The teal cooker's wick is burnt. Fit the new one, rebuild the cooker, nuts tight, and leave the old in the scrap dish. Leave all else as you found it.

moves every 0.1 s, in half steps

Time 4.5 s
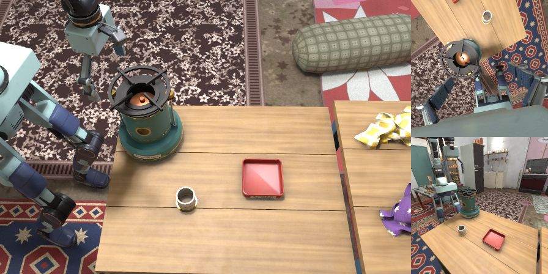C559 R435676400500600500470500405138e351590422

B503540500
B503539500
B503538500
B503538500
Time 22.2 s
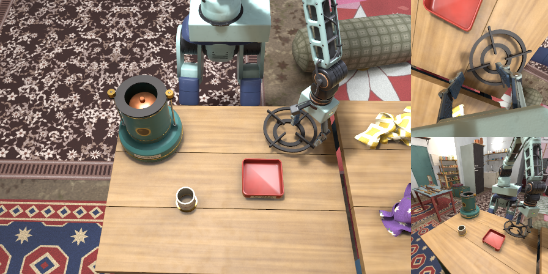C559 R573757411500600500441500581090e544614450

R443418506502566500500
R433424506501578502494
R424432506500582502500
R418438506500582502493
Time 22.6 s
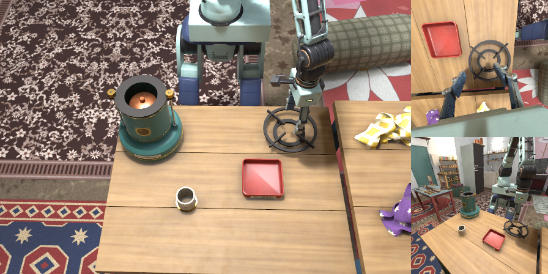C559 R561742412500600500486499599079e535601463

R414444507501580502500
R410448506501582502494
R407452508500582502500
R405456507500582502494
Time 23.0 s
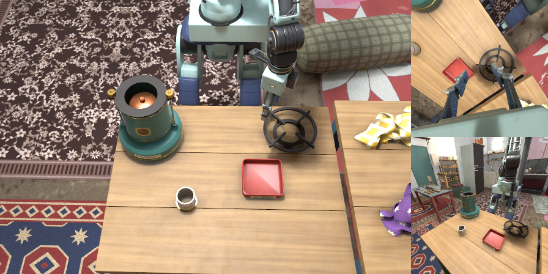C559 R539728414500600500554500584067e525594473

R405460507500580502500
R403462507501580502493
R402464506501582502500
R403468509501580502494
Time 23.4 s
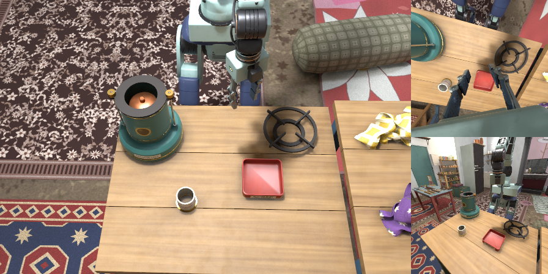C559 R518719416501600500593499538055e517590481

R422476507500564502500
R444484502499546504500
R458490502501534502500e503498505
R462490503501532502500e522502501
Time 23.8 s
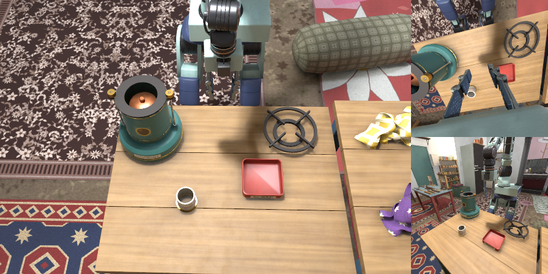C559 R504715418500600500600500498050e513589485

R460490502500532502494e535504500
R450488504500542502500e547508493
R431484505500556500500e558514482
R420482505500562500495e564522467
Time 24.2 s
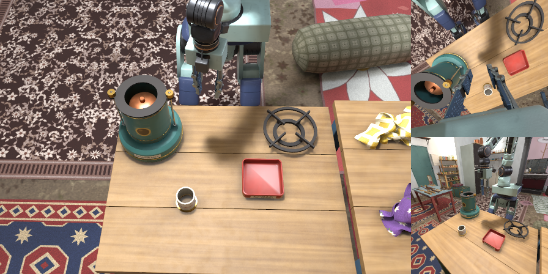C559 R492712419500600500594500466044e523590483

R412482505500566502500e565530446
R410486506501564502500e559540428
R414492507501548502500e540542423
R431500505500528502500e521538431
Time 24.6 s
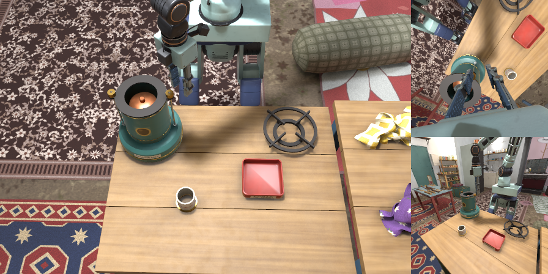C559 R475709420500600500572500431039e534598469

R451504504500512500500e506526450
R472508503500504500497e502518468
R487506501e507514481
Re511510488
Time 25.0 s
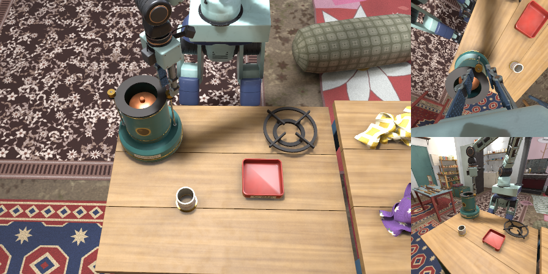C559 R466710421501600500565500424036e535603461

hold
R500502500
hold
R500500500
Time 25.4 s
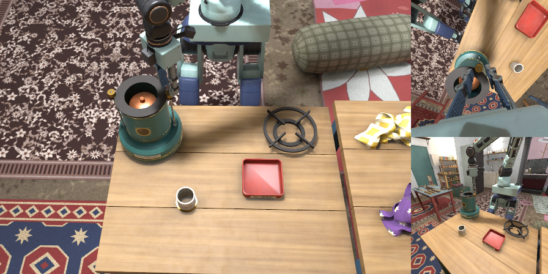C559 R466710421500600500565500424036e536603460

hold
hold
R498514501e508512484
R498528501e514524468
R498532501e507522473
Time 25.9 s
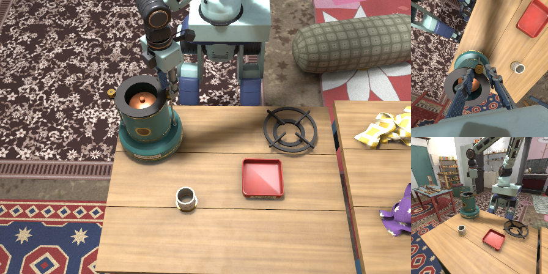C559 R465714422500600500565500424036e537606457

R498528501e500512484
R500516500e498504493
hold
hold
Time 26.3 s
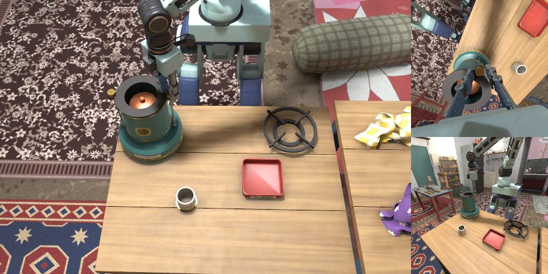C559 R465717422500600500565500424036e537607454

R500500500500500500465
hold
hold
hold
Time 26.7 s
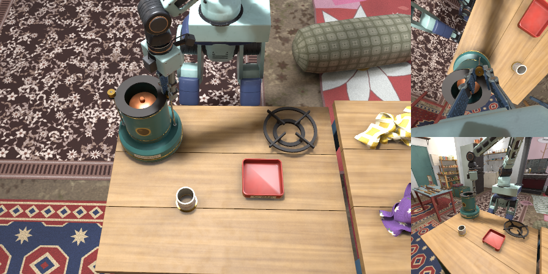C559 R465717422500600500565500424022e537607454

hold
hold
R500500500500496500500
R500500500500474500500
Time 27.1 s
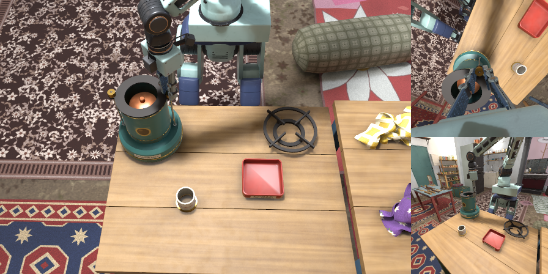C559 R465717422500600500566500425022e537607454

R500500500500448500500
R500500500500424500500
R500500500500402500500
R498500501500394500500
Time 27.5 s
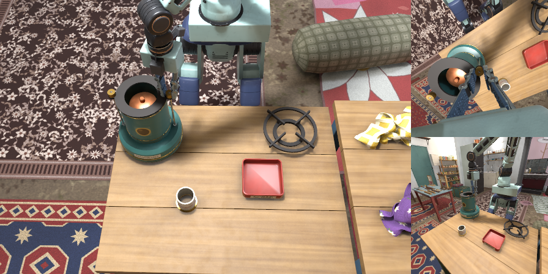C559 R465717422500600501598500481022e530601460

R498500501498394500500
R498500501498394500500
R498500501500394498500
R498498501500394498500
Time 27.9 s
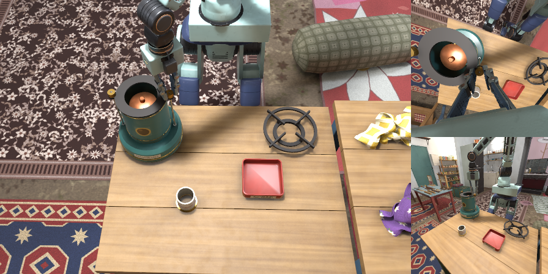C559 R466717422499600500581500559022e520595467

R498498501500394498500
R498498501500394498500
R496498501500394498500
R496498501500394498500
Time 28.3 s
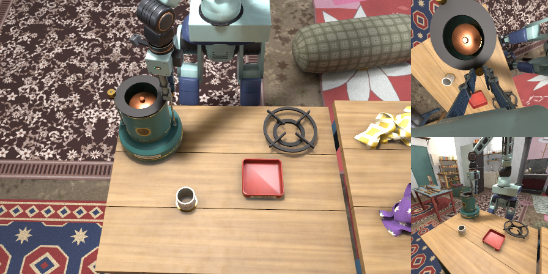C559 R466717422500600500512500599022e512592473

R496498501500394498500
R496498501500394500500
R496498501500394500500
R496498501500392500500
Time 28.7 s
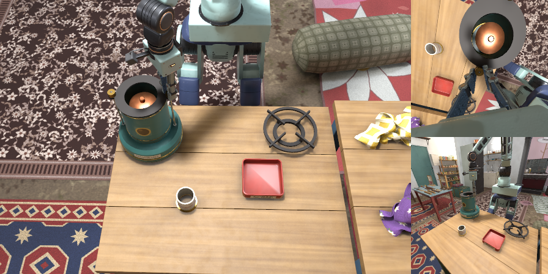C559 R466717422500600500445500583022e507591475

R496498501500392500500
R496498501500394500500
R496498501500394500500
R496498501500392498500
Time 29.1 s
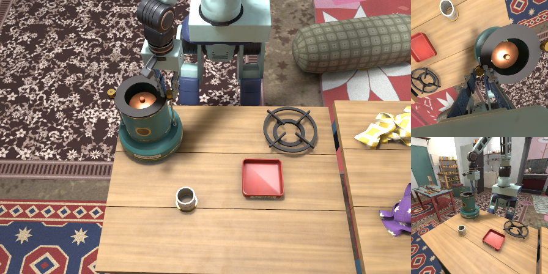C559 R466717422500600500400500506022e504590477

R496498501500394498500
R496498501500394500500
R496498501500392500500
R496498501500392500500
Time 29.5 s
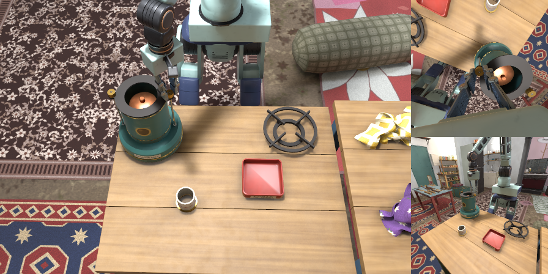C559 R466717422500600500427500431022e502590478

R496498501500392500500
R496498501500392498500
R496498501502394499500
R496498501502394500500
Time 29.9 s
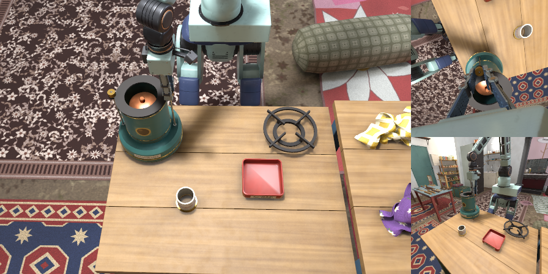C559 R466717422500600500501500400022e500590479

R496498501500394500500
R496498501500392500500
R496498501500400500500
R496498501500432500500
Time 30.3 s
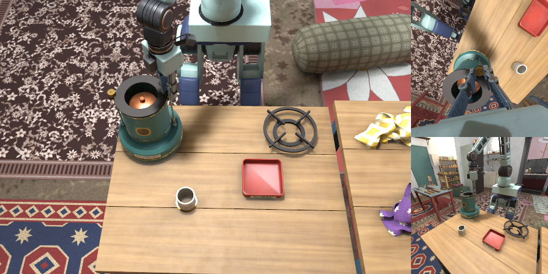C559 R466717421500600500570500429022e498590480

R496498501500464500500
R496498501500480500500
R496498501500484500500
R496498501500482500500e479500509
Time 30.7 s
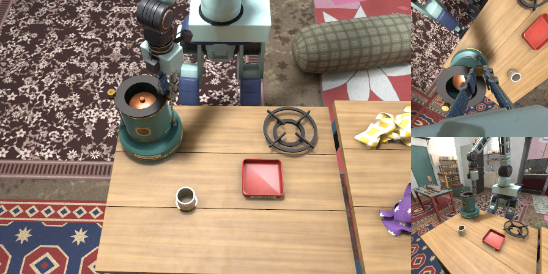C559 R466717421500600500582500442022e498590480

R496498501500484500500e467500515
R494498500500492500500
hold
hold
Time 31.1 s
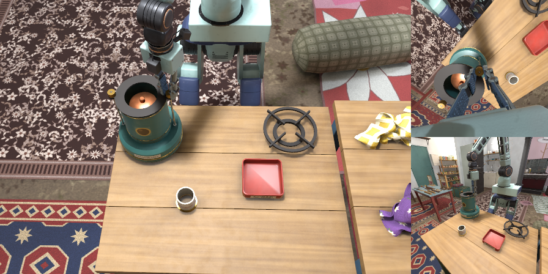C559 R466717421500600500585500448022e494590482

R498500500500500500500
hold
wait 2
R500500500500500500500
hold
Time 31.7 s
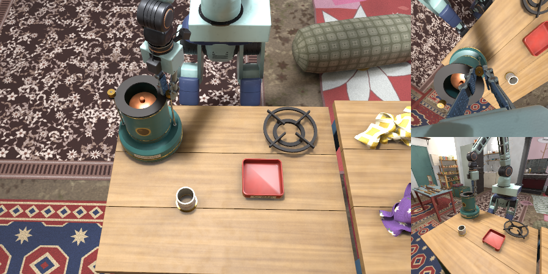C559 R466717421500600500586500449022e494590482

hold
hold
R500500500500502500511
hold
hold
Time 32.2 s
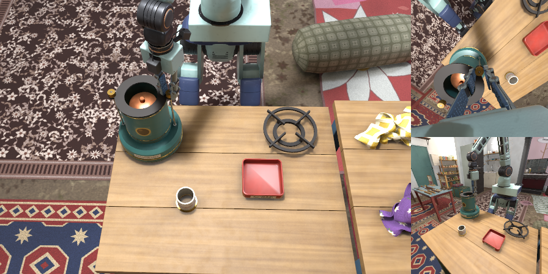C559 R466717421500600500586500449030e494590482

hold
hold
R498500501500518500500
R496498501500542500500
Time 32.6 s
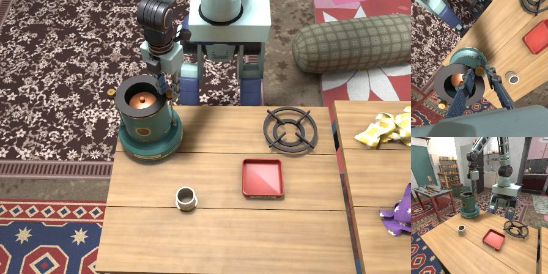C559 R466717421500600500585500447033e494590482

R498498501500568500500
R500500500500592500500
R500500500500606502500
R500500500500608502500
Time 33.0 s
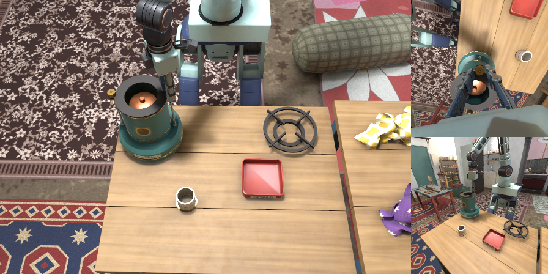C559 R465717422500600500542500409033e495590482

R500500500500610500500
R500500500500612500500
R500500500500608500500
R502500500500608500500
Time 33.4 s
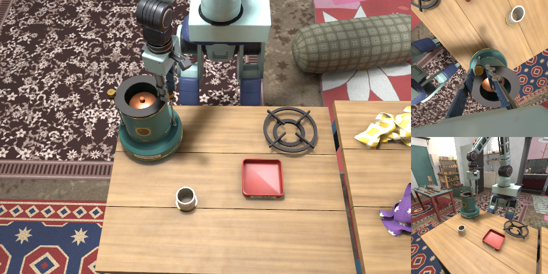C559 R465717422500600500451500413033e496590481

R500500500500608500500
R500500500500610500500
R500500500500610500500
R500500500500610500500
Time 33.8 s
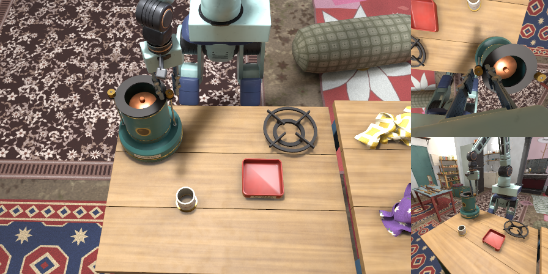C559 R465717422500600500403500477033e497590481

R500500500500610500500
R500500500500608500500
R500500500500610502500
R500500500500610502500
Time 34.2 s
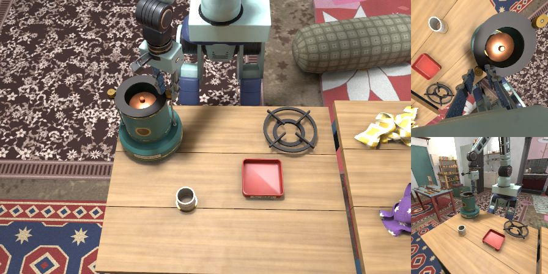C559 R465717422500600500418500557033e499590480

R500500500500610500500
R500500500500610500500
R500500500500612500500
R502500500500608500500
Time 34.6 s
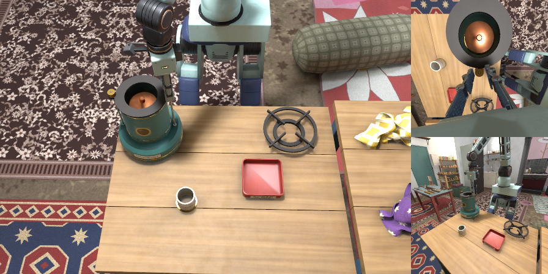C559 R465717422500600500488500599033e500590479

R500500500500608500500
R500500500500610502500
R500500500500610502500
R500500500500608500500
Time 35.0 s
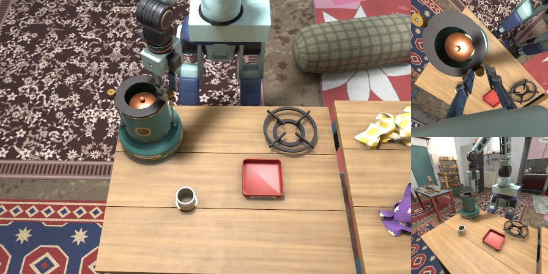C559 R465717422500600500565500576033e502590478

R500500500500608500500
R500500500500610500500
R502500500500610502500
R500500500500610502500
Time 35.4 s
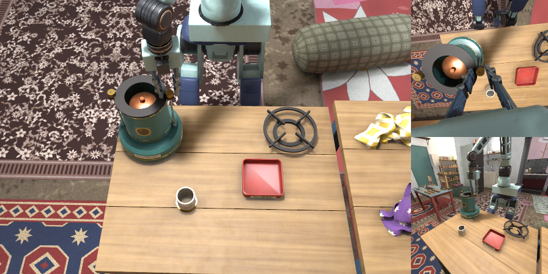C559 R465717422500600500600500503033e503590478

R500500500500594500500
R500500500500568500500e515502491
R500500500500546500500e522504487
R502500499500524500500
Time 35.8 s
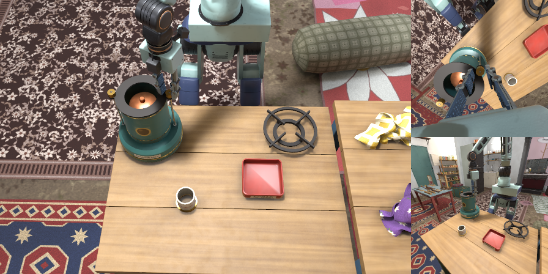C559 R465717422500600500586500449033e507591476

hold
hold
R500500500500498500467
R500500500
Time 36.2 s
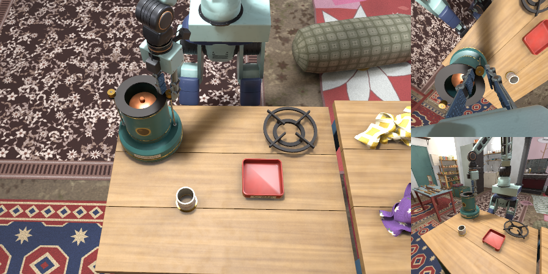C559 R465717422500600500585500447033e507591475

hold
hold
hold
hold
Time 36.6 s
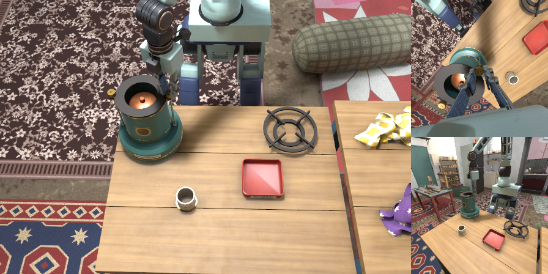C559 R466717422500600500585500447022e507591475

R498500501500492500500
R498500501500468500500
R498500501500442500500
R498500501500414500500
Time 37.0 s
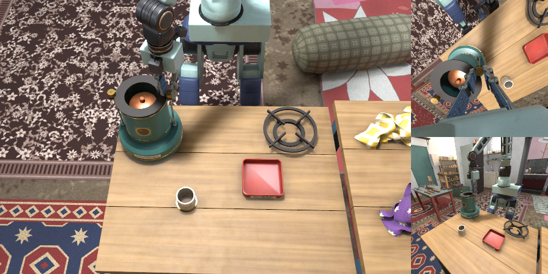C559 R466717421500600500593500462022e506591476

R498500501500396500500
R498500501500390500500
R498500501500390500500
R498500501500388500500
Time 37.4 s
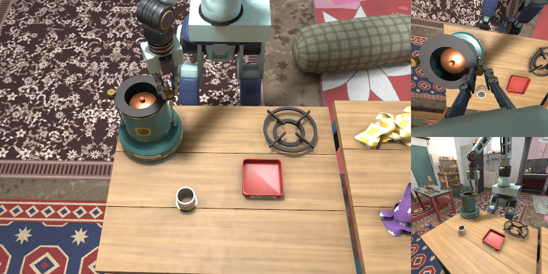C559 R466717421500600500589500546022e504590477

R496500501500388500500
R496500501500390500500
R496500501500390500500
R496500501500388498500
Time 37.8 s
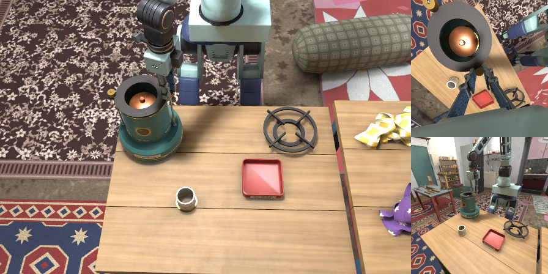C559 R466717422500600500526500597022e502590479

R496500501502388499500
R496500501502388500500
R496500501500388500500
R496500501500388500500
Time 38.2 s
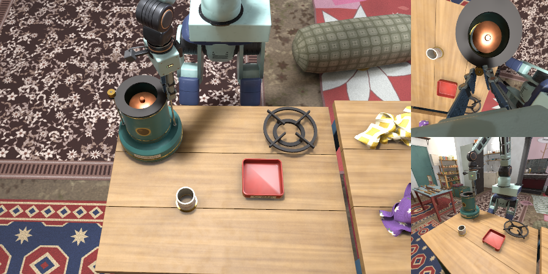C559 R466717422500600500454500589022e500590479

R496500501500390500500
R496500501500388500500
R496500501500390500500
R496500501500388500500
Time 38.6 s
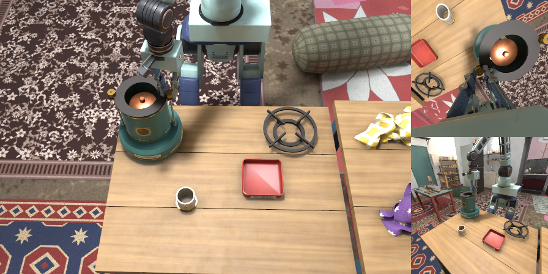C559 R466717422500600500403500526022e499590480

R496500501500390500500
R496500501500390500500
R496500501500390500500
R496500501500388500500
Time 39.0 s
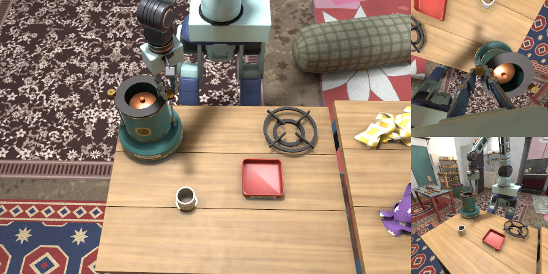C559 R466717422500600500422500438022e498590481

R496500501500388500500
R496500501502388500500
R496500501502390500500
R496500501502390500500
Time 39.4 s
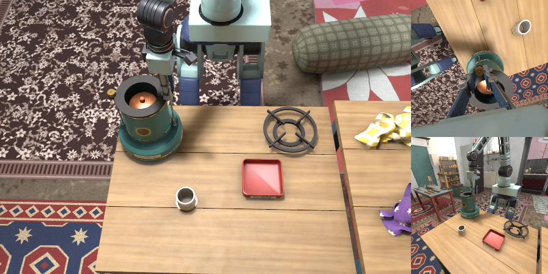C559 R466717422500600500494500400022e496590482

R496500501502390500500
R496500501502390500500
R496500501502398500500
R496500501502420500500
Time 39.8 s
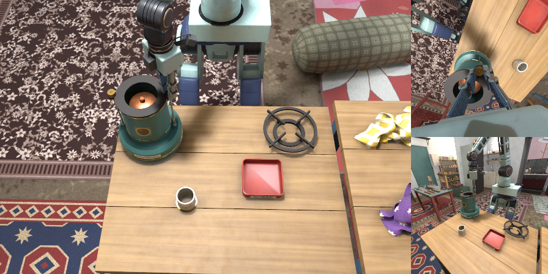C559 R466717421500600500561500421022e495590482

R496500501502444500500
R496500501502470500500
hold
hold
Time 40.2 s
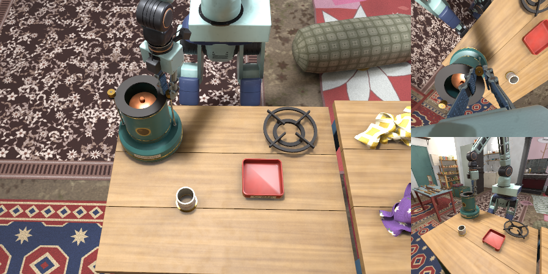C559 R466717421500600500585500447022e495590482

R500500500500500500500
hold
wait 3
R500500500500500500511
hold
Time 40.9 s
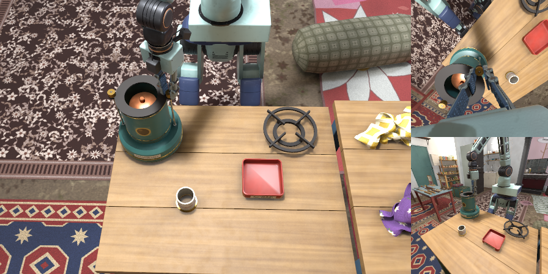C559 R466717421500600500585500447024e495590482

hold
hold
R498500500500510500500
R498500501500534502500
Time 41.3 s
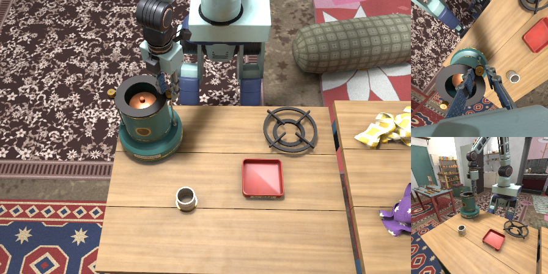C559 R466717421500600500581500441033e495590482

R498500501500562502500
R500500502500586500500
R500500500500602500500
R500500500500610500500
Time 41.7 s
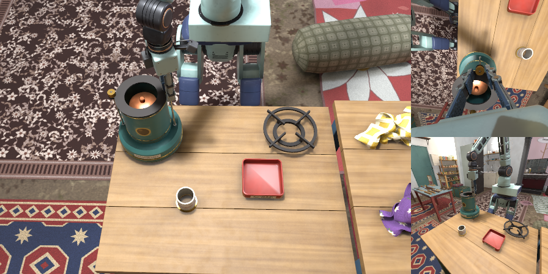C559 R465717422500600500526500404033e496590482

R500500500500610500500
R500500500500610500500
R500500500500610502500
R500500500500610502500
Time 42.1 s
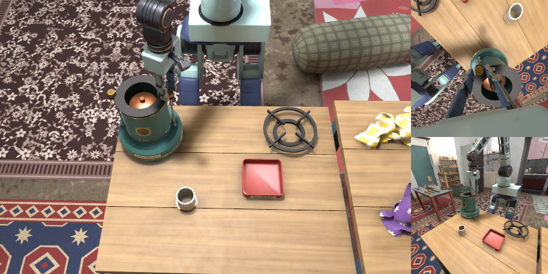C559 R465717422500600500446500416033e497590481

R500500500500610500500
R500500500500610500500
R500500500500610500500
R500500500500608500500
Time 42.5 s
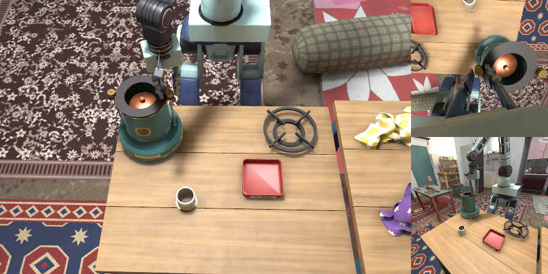C559 R465717422500600500401500484033e498590481

R500500500500608500500
R500500500500608500500
R500500500500610500500
R500500500500608502500
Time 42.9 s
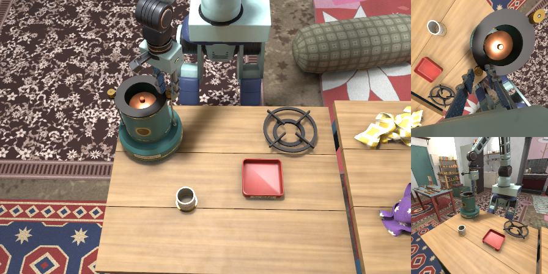C559 R465717422500600500421500562033e499590480

R500500500500610502500
R502500500500610500500
R500500500500608500500
R500500500500610500500
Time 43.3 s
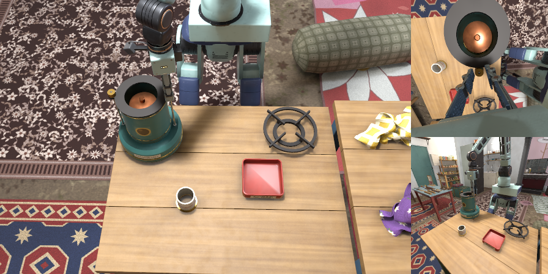C559 R465717422500600500493500600033e500590479

R500500500500610500500
R500500500500610502500
R500500498500608502500
R500500500500610500500
